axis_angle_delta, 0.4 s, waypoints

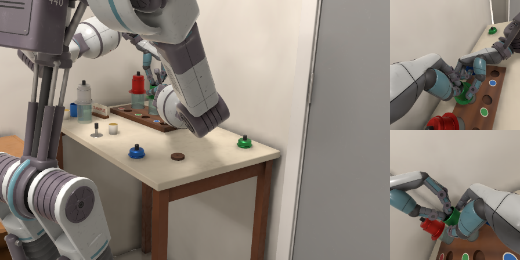R 826 321 114, 33 91 -25, 94 -35 -1, 30, tips 22 22 153, 22 90 155, 9 56 79. L 826 333 157, 0 0 -100, -57 82 0, 1, tips 23 -48 153, 34 -69 154, 9 -69 154. Base. Camera -803 -813 581, 82 48 -30, 51 -86 4

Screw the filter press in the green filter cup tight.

right position: 0.0 -0.1 -0.2; rotation: -0.39 -0.56 -0.74 0.2; gripper: 1.5; thumb: -0.1 1.3 -0.2; index: 0.2 -1.4 -0.3; middle: 0.0 -0.1 0.0
left position: 0.1 0.0 -0.2; rotation: -0.28 0.24 -0.93 1.5; gripper: 0.0; thumb: -0.1 -1.2 -0.5; index: -0.2 0.7 -0.3; middle: 0.0 0.5 -0.3
base: 0.0 0.0 0.0
